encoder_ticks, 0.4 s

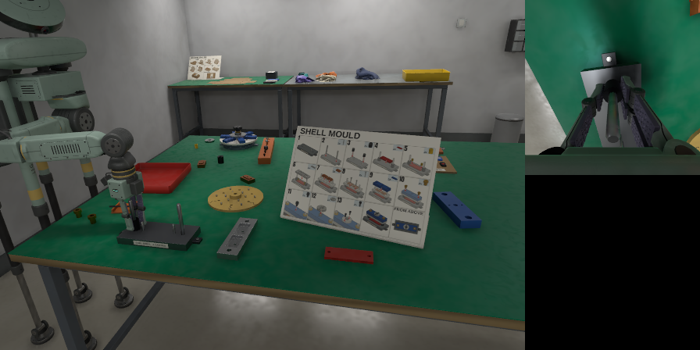R joints 88 91 -88 104 -88 92 -156, 630 -296 49, 0 -1 -100, 14 99 -1, 26. Torso joints 607. Base. Camera 1240 -1074 552, -24 89 -38, 97 24 -5
3048,3089,1043,3226,1042,3089,272,26,607,0,0,2048

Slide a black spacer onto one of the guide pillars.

3048,3087,1041,3226,1040,3087,272,0,607,0,0,2048
